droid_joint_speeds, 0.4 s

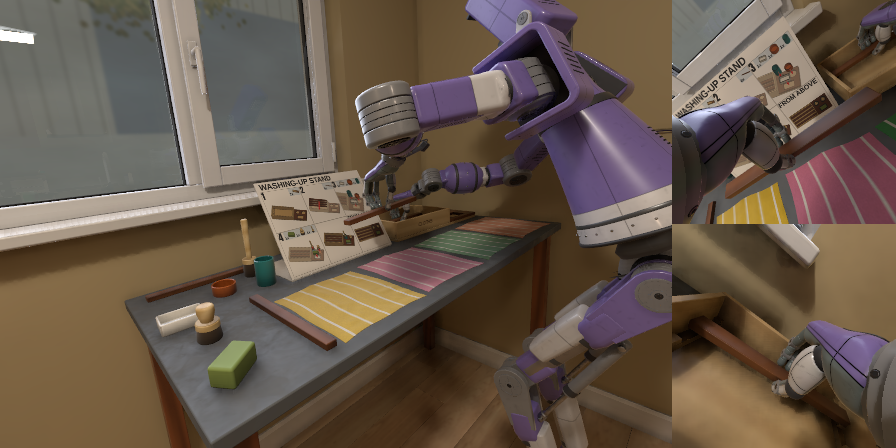R joints 69 28 -59 87 4 -57 60, 641 -109 50, 30 -1 -95, 95 1 30, 25, tips 15 24 125, 21 64 125, 4 64 126, -13 63 122. L joints 91 76 -76 140 43 -73 70, 420 226 172, 0 0 -100, -100 1 0, 19, tips 14 -28 124, 21 -62 125, 4 -63 125, -12 -61 122. Torso joints 420. Base. Camera -212 933 329, 75 -62 -21, -65 -76 -8

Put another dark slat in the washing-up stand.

[0.00, 0.00, 0.00, 0.00, 0.00, 0.00, 0.00, 0.68, 0.000, 0.004, -0.003, 0.000, 0.009, 0.000, 0.000, 0.014, 0.000, 0.000, 0.017, -0.002, 0.00, 0.00, 0.00, 0.00, 0.00, 0.00, 0.00, 0.95, 0.000, 0.000, 0.000, 0.000, 0.000, 0.000, 0.000, 0.000, 0.000, 0.000, 0.000, 0.000, 0.000, 0.000, 0.000, 0.000]
